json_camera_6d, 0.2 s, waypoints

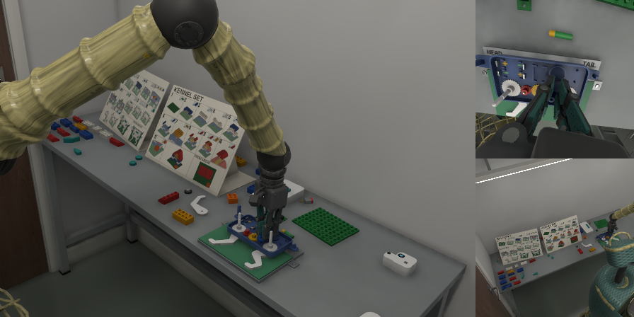R 83 197 1270, -4 90 43, 57 37 -74, 11. Base. Camera 781, 3 -90 -43
{"arm": {"position": [0.083, 0.197, 1.270], "rotation": [0.824, -0.216, 0.525, 0.566, 0.373, -0.735], "gripper": 0.011}, "base": [0.000, 0.000, 0.000]}

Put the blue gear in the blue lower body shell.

{"arm": {"position": [0.082, 0.202, 1.272], "rotation": [0.823, -0.216, 0.525, 0.566, 0.373, -0.735], "gripper": 0.007}, "base": [0.000, 0.000, 0.000]}
